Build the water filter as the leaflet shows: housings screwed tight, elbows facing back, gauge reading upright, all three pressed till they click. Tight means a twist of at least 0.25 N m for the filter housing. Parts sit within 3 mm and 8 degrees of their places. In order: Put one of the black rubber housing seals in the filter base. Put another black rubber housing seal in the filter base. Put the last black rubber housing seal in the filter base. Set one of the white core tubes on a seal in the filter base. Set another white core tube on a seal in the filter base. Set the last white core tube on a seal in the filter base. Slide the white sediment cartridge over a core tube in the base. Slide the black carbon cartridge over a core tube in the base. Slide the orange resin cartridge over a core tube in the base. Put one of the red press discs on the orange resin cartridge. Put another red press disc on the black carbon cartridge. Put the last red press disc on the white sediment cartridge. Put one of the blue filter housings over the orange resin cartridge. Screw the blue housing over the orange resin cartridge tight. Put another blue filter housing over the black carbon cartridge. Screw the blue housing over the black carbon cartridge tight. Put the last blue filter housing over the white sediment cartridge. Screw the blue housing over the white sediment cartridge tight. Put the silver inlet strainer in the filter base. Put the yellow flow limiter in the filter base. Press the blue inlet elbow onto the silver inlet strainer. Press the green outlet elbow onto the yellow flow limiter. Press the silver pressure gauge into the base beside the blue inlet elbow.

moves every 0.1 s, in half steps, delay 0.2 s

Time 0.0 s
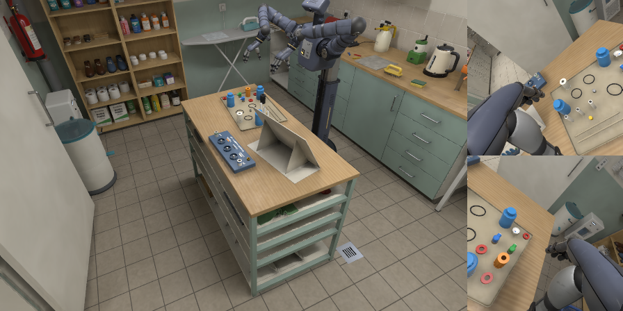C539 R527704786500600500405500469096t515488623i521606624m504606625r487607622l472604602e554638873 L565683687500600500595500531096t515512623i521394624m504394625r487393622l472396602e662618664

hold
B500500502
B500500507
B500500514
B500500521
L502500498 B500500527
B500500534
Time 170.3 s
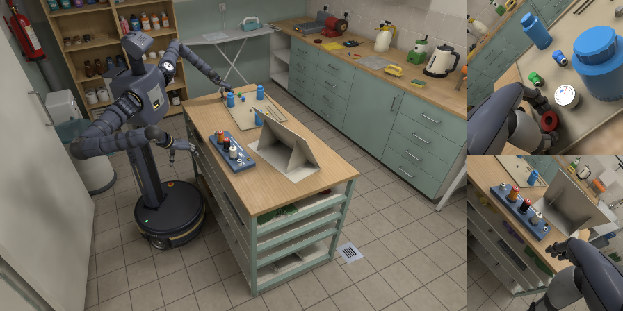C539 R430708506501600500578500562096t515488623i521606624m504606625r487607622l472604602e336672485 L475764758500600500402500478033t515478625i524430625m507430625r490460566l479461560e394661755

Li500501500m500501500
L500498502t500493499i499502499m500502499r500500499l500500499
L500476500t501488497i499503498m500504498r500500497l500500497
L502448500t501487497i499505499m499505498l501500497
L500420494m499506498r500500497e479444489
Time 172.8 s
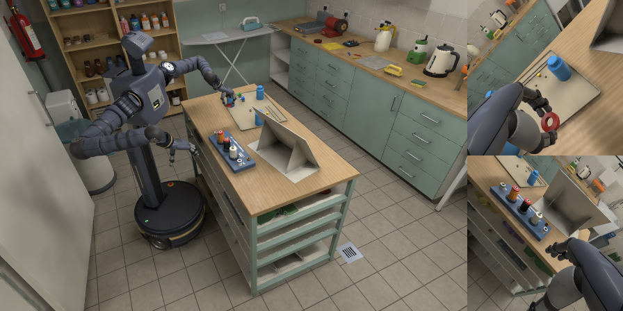C539 R431707506500600500578500562096t515488623i521606624m504606625r487607622l472604602e336672485 L481730664500600500402500481029t514476624i523432625m506432625r490457556l478458551e437691738

L507498390
L507498390e573520393
L505498390e569484397
L507496390500502500500e564462401
L507496392e554454401
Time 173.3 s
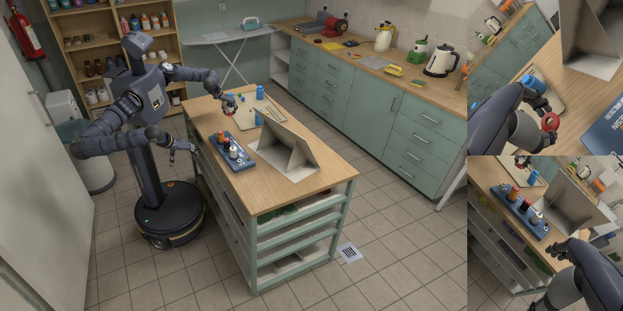C539 R431707506500600500578500562096t515488623i521606624m504606625r487607622l472604602e336672485 L483730634500600500402500481029t514476624i523432625m506432625r490457556l478458551e458699708

L505496392e546446400
L505496392498502500500e535440396
L507498392e528432401
L507498392e515448395
L507496392e503476394
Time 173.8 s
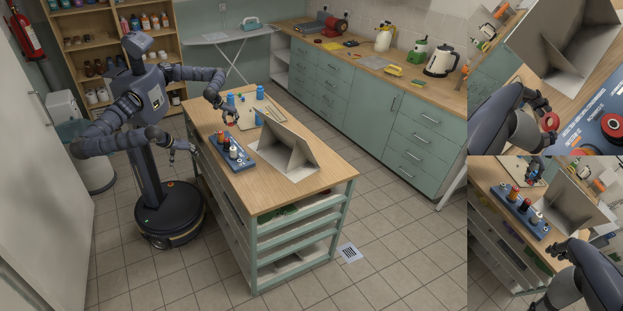C539 R431708506500600500578500562096t515488623i521606624m504606625r487607622l472604602e336672485 L485729605499600500401499483029t514476624i523432625m506433625r490457556l478458551e469684680

L505496392e495488398
L505498396500502500500
L506496402
L504496420498502498500
L503498444
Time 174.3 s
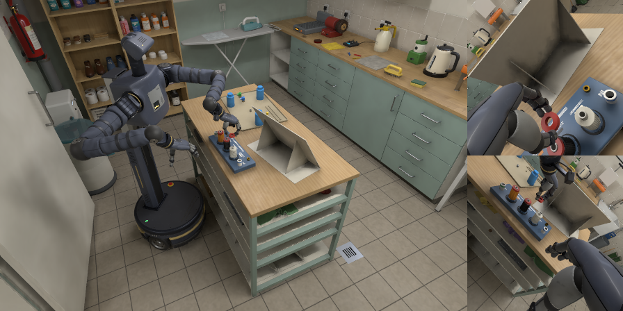C539 R431708506500600500578500562096t515488623i521606624m504606625r487607622l472604602e336672485 L486728576499600501401499483029t514476624i523432625m506433625r490457556l478458551e467680652

L503498474
L502498494
hold
hold
L496516496512500489500
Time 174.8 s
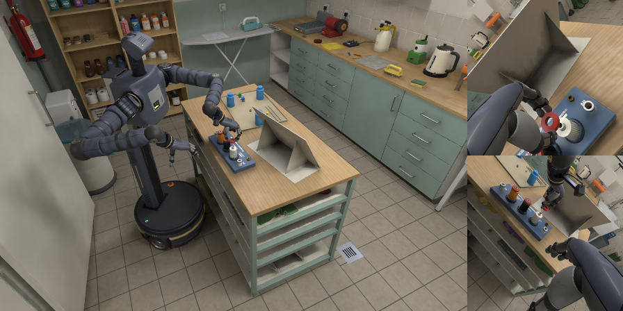C539 R431708506500600500578500562096t515488623i521606624m504606625r487607622l472604602e336672485 L487728568500600500401500484029t514476624i523432625m506433625r490457556l478458551e465680645

L494530492523500481500
L491536488527500479500
L494534490525500481500
L496528496515500487500
L500520500
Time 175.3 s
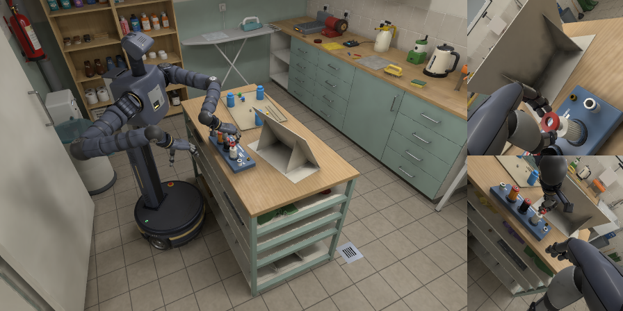C539 R430708506500600500578500562096t515488623i521606624m504606625r487607622l472604602e336672485 L486735567514597518402516486029t514476624i523432625m506433625r490457556l478458551e461681635

L502510504e498516502
L502504502e498518504
L500502506
L500502508
L504500506
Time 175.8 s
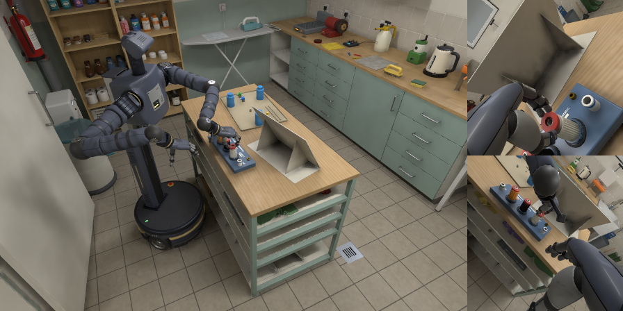C539 R431708506500600500578500562096t515488623i521606624m504606625r487607622l472604602e336671485 L486738568516597520403519486029t514476624i523432625m506433625r490457556l478458551e460685634

L508500502498500502500
L504500504492500506500
L500502508484500511500
L500504508479500515500
L502504504475500517500e518502541
